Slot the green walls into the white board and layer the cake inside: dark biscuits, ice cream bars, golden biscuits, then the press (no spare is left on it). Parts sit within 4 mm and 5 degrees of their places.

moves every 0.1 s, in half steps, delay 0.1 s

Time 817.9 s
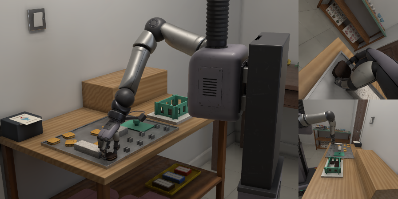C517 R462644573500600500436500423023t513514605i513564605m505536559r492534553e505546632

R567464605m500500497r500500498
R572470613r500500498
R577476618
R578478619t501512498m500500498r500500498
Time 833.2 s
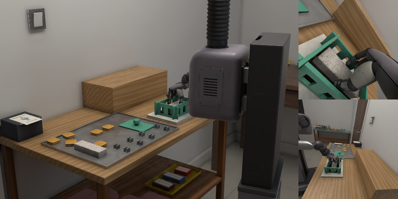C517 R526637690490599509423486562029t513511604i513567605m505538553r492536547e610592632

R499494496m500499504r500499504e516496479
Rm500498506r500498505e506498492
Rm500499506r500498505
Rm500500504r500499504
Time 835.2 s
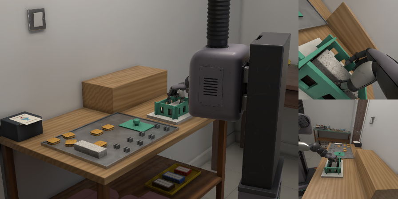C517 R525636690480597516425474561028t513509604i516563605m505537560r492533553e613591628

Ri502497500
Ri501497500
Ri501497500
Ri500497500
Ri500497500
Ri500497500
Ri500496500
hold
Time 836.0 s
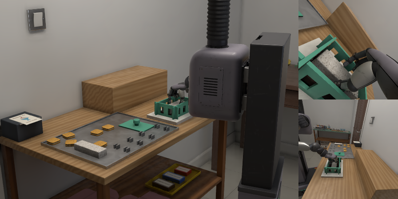C517 R526636690480597516425474561025t513510604i518557605m505537560r492533553e613591628

hold
R493498501503500503500e500498503
R490498504506500506500e500498503
R487496507510500510500e500498503
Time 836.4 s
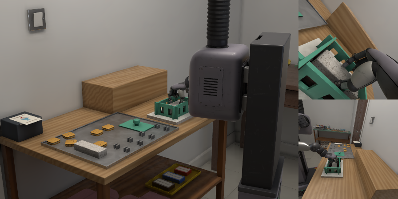C517 R525636690479596517426473561023t512510604i518554605m505537560r492533553e613591628

R484496510511500512500e499502501
R484496510510500510500e497498506
R484496510507500507500e496496510
R489496508504500504500e497494508
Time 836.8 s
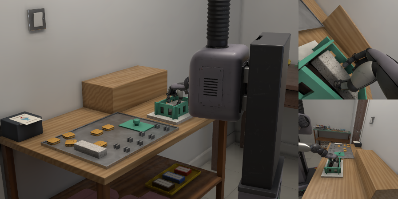C517 R523636692474594521427466560023t512510604i518554605m505537560r492533553e613591628

Re497498506
R497496500e501490504
R500494497e503486503
R504482493e510472502
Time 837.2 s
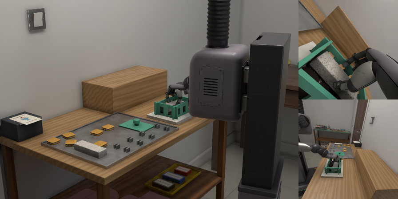C517 R522635693473594523428465559026t513507604i518554605m505537560r492533553e613590629

R507472490e514460500
R507474490
hold
hold
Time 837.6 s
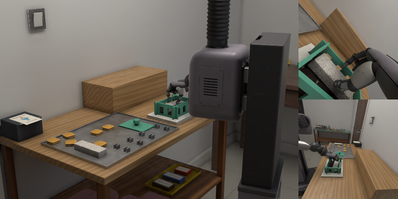C517 R523632692473593523428464559023t512510604i518554605m505537560r492533553e614585629

hold
hold
R499490499t500502500i496510500m500500503r500500502
R499482499t500501500i495514500e504478504
R494468494e504466507
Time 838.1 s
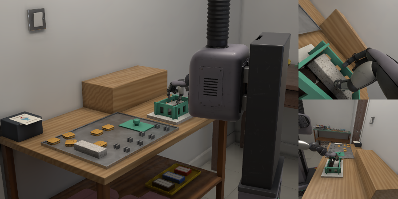C517 R524631692473593523428464559023t512510604i517556606m505537560r492533554e615584629

R488458484500498500500t500499500e506464506
R466464458497492497500e500480508
R442478431497488494500
R423492408495484491500
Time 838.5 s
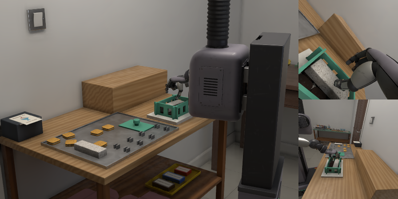C517 R522626689473594522427465559029t512510604i513568605m505537563r492533555e615579630

R412502396495482491500
R408508389493480490500
R406512385493478490500e449508557
R405514383493476490500e436502566
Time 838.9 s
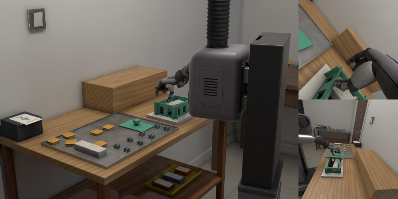C517 R510626674475595517420470553030t512510604i513568605m505537563r492533555e611581635

R404514382495472489500
R404514382495466489500
R404516382495460489500
R405516383496456490500
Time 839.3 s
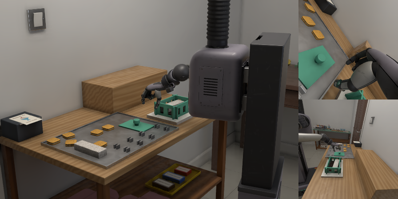C517 R495628656479597511412476541030t512510604i513568605m505537563r492533555e600580647

R408516386497452489500
R412514391497450489500
R416514395497448489500
R420512399499448490500
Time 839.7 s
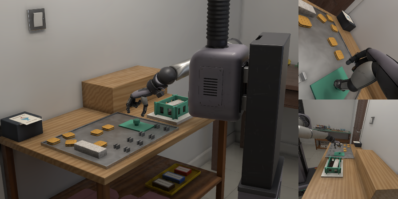C517 R480631636484599503403483516030t512510604i513568605m505537563r492533555e572566660

R424512404499448490500
R426510408500448492500
R428510411500448492500
R431510414502448493500
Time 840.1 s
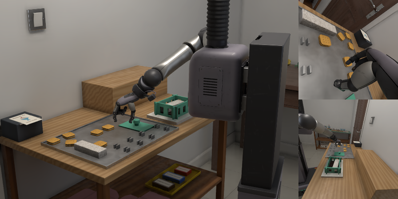C517 R468633621489599499401489488030t512510604i513568605m505537563r492533555e549556660

R434510417502448493500
R437510419502448493500
R438510421502448493500
R439508422503448494500
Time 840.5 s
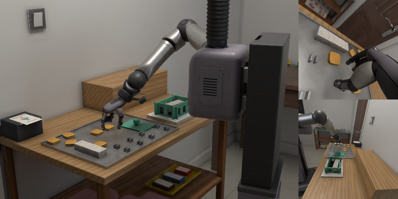C517 R459635610493600498407493464030t512510604i513568605m505537563r492533555e533549655

R438508424504448496500
R439506425504448496500
R441506427506450494500
R451504434506456494500
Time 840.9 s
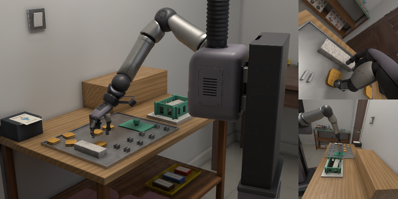C517 R450637598497600498421496439030t512510604i513568605m505537563r492533555e511537634

R463504444504462496500
R478502463
R489502480501486499500
hold
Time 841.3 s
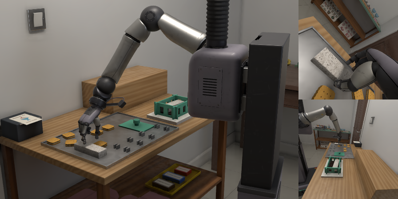C517 R443638589500600500435500424030t512510604i513568605m505537563r492533555e500535616

hold
hold
hold
R503510497t500497500i500503500
